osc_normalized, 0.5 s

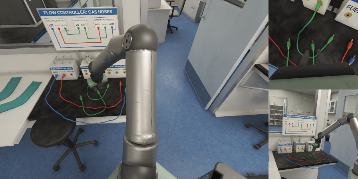R 551 -225 75, 33 -9 -94, -28 -96 -1, 28. Base. Camera -16 88 675, 45 -54 -71, -77 -64 0

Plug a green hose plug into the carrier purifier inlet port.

[0.043, -0.004, -0.126, -0.009, 0.010, -0.034, 0.48, 0.000, 0.000, 0.000]
